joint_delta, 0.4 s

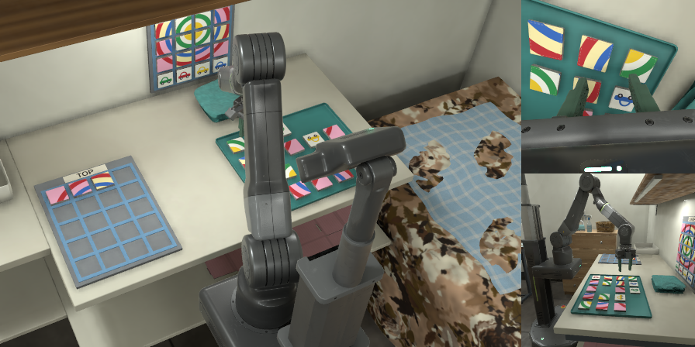R joints 16 43 85 0 51 51, 532 -207 80, 0 0 -100, 93 37 0, 53. Torso joints 419. Base. Camera -678 526 1473, 57 -37 -74, -47 -88 7

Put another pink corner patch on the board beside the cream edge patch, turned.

R607541437499525547500 B500500500
